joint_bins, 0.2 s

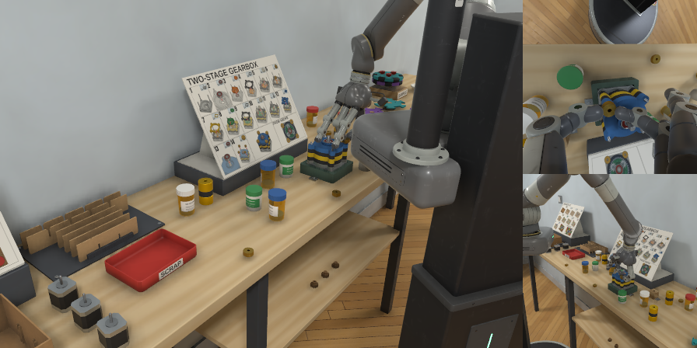R joints 37 48 33 108 -33 47 -125, 540 -42 110, -11 21 -97, -45 86 24, 17, tips 0 -23 158, 30 99 175, 0 18 160, -30 102 173. Torso joints 894. Base. Camera -662 644 647, 85 -29 -44, -32 -95 1

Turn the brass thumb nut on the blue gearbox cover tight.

127 117 118 144 159 94 196 4 128 128 128 128 127 128 128 128 128 128 126 129 128 128 128 128
